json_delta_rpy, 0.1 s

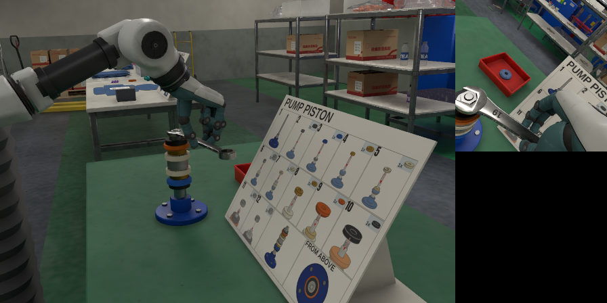R 505 -396 998, 1 7 -100, 98 18 3, 14, tips 15 32 124, 24 61 125, 7 60 125, -10 43 56, -22 41 51. Base. Camera 241 -1144 1209, 38 88 -29, 91 -40 -4

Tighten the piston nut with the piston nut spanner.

{"arm": {"position": {"x": -11.3, "y": 0.1, "z": 0.1}, "rotation": {"roll": -0.1, "pitch": 0.2, "yaw": -5.8}, "grip": 0.00}}
